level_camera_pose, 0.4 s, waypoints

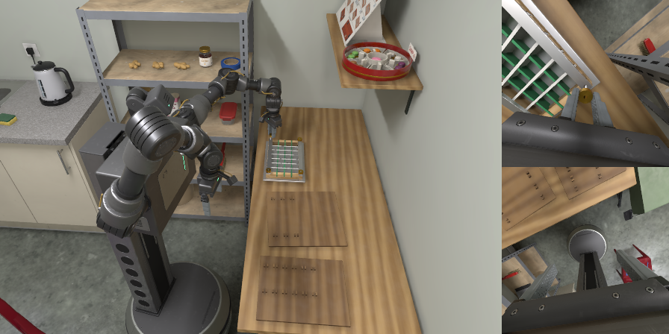R -139 937 893, 0 100 0, -26 0 -97, 110. L 105 1188 1627, 0 100 0, -52 0 85, 24. Base. Camera 1268, -1 66 75, 100 1 0
R465734473500600500474500403110 L526797657500600500448500585024 B500500500

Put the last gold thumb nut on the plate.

R466734473 L525798656500600500447500585000
